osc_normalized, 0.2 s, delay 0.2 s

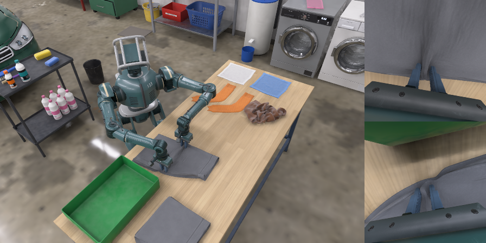R 577 -43 17, 1 1 -100, -85 -53 -1, 21. L 455 142 17, 0 -1 -100, -85 -52 0, 21. Base. Camera 1529 -288 1350, -67 27 -69, 41 91 -4

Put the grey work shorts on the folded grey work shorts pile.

[0.000, -0.005, 0.005, 0.000, 0.000, 0.000, 0.78, 0.000, 0.001, -0.005, 0.001, 0.010, 0.001, 0.79, 0.000, 0.000, 0.000]
